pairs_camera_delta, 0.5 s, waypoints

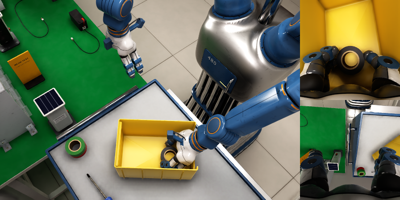R -88 -140 938, 0 47 88, 61 70 -37, 115, tips 0 -72 116, 15 70 117, -15 70 117. L 63 173 953, -61 42 67, 9 -81 58, 53, tips 0 40 116, 15 -33 117, -15 -39 118. Camera 1913, 0 -47 -88

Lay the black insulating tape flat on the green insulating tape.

R: position x=-1 y=+1 z=+0 | L: position x=+7 y=-17 z=-34 rotation rx=-0.6 ry=+0.2 rz=-0.2 grip=-28 thumb thumb_x=+0 thumb_y=-20 thumb_z=-7 index index_x=+0 index_y=+14 index_z=-5 middle middle_x=+1 middle_y=+23 middle_z=-7
